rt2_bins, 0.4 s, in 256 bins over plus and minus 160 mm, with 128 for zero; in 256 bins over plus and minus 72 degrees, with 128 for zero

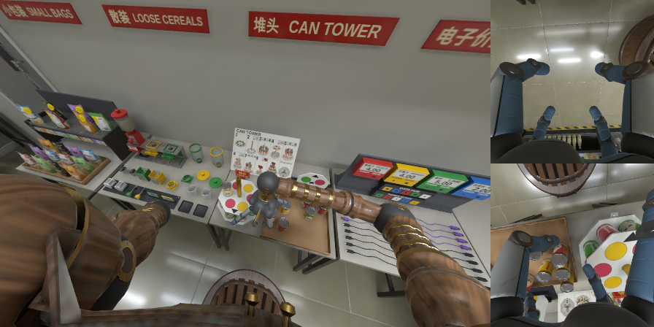R 452 16 155, 0 0 -100, 83 55 1, 73, tips 0 -46 179, 146 0 158, 0 46 179, -146 0 158. L 79 782 27, 0 0 -100, 64 -77 0, 120, tips 0 70 179, 69 0 179, 0 -69 179, -69 0 179. Base. Camera 111 20 934, 63 15 -76, 23 -97 0

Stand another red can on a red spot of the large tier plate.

0 136 63 103 128 128 115 160 128 128 128 128 128 128 128 128 128 128 128 128 128 128 128 128 128 128 98 128 128 128 128 128 128 128 128 128 128 128 128 128 128 128
